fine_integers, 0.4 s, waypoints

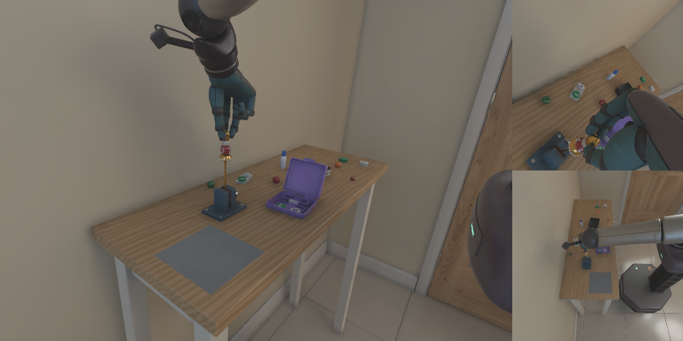R 592 68 184, -1 1 -100, 33 -94 -1, 12, tips 15 31 124, 24 57 125, 6 59 125, -10 40 66, -21 39 59. Base. Camera 189 494 322, 56 -75 -35, -79 -61 5
59211,6807,18356,-30862,-5321,105,1224,1542,3088,12410,2430,5711,12548,645,5914,12512,-965,4008,6598,-2093,3945,5935,0,0,0

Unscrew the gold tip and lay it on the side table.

59087,6875,18303,-25223,-18636,90,0,1631,4983,11826,2176,4977,12231,550,4862,12122,-964,4007,6197,-2093,3945,5635,32,4,7
